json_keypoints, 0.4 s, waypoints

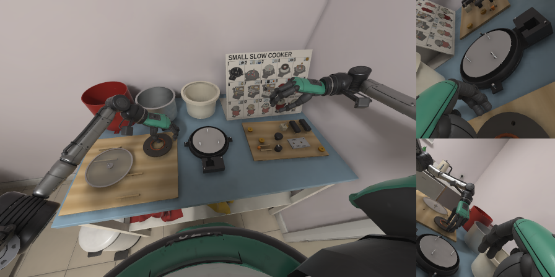R 459 -327 196, 12 57 -81, 17 79 59, 36, tips 15 21 124, 24 72 125, 6 72 125, -10 40 66, -21 39 60. L 493 102 44, -1 0 -100, -17 99 0, 51, tips 15 -14 124, 24 -79 125, 6 -80 125, -10 -40 66, -22 -39 60. Base. Head -9 48. Camera 102 -12 513, 61 -10 -79, -16 -99 1
{"right": {"points": [443.6, -396.1, 292.8, 453.7, -349.2, 179.3, 463.3, -305.1, 212.1], "thumb": [14.9, 21.4, 124.1], "index": [23.8, 72.2, 125.2], "middle": [6.0, 72.1, 124.9], "ring": [-9.9, 39.9, 66.4], "little": [-20.8, 39.0, 59.5]}, "left": {"points": [493.5, 101.8, 163.8, 486.7, 136.8, 44.0, 498.3, 67.3, 43.7], "thumb": [15.1, -14.1, 124.4], "index": [23.6, -79.3, 125.4], "middle": [6.4, -79.9, 125.0], "ring": [-9.8, -40.0, 66.5], "little": [-21.6, -39.1, 59.7]}, "base": [0.0, 0.0, 0.000], "head": [-0.158, 0.846]}

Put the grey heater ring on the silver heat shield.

{"right": {"points": [442.7, -396.6, 291.9, 452.8, -349.5, 178.5, 462.3, -305.8, 211.0], "index": [23.7, 72.1, 125.1], "middle": [6.0, 72.8, 125.5], "ring": [-10.1, 40.0, 67.2], "little": [-20.4, 39.0, 59.4]}, "left": {"points": [493.5, 101.8, 147.8, 486.7, 136.8, 28.0, 498.3, 67.3, 27.7], "thumb": [15.1, -13.9, 124.4], "index": [23.6, -78.6, 125.4], "middle": [6.4, -79.7, 125.0], "ring": [-9.8, -40.0, 66.6], "little": [-20.7, -39.1, 59.1]}, "base": [-0.5, 0.0, 0.000]}
